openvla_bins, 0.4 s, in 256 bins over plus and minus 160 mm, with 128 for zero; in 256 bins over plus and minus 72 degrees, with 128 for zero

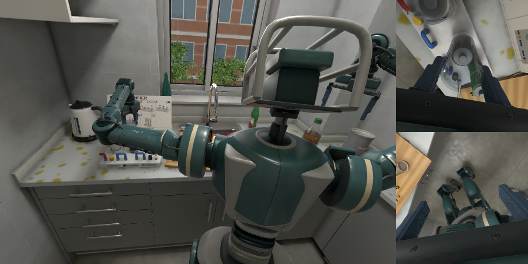R 505 -75 653, -7 86 50, 74 38 -56, 110. L -353 -40 979, -8 86 50, 55 -39 74, 58. Base. Camera 686, 7 -86 -50

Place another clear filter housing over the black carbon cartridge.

128 128 128 128 128 128 255 126 150 141 128 128 128 108 128 128 128
